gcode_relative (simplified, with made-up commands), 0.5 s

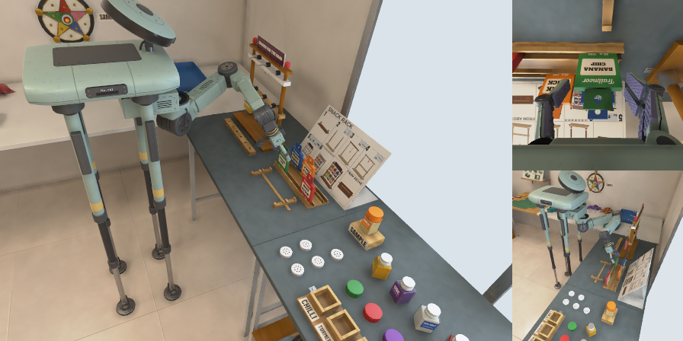R 658 -209 910, 50 -1 -87, 2 100 0, 90. Base. Camera -60 -1222 1772, 39 68 -62, 90 -44 9

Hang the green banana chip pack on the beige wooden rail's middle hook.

G91 G1 X13.2 Y0.2 Z-22.2
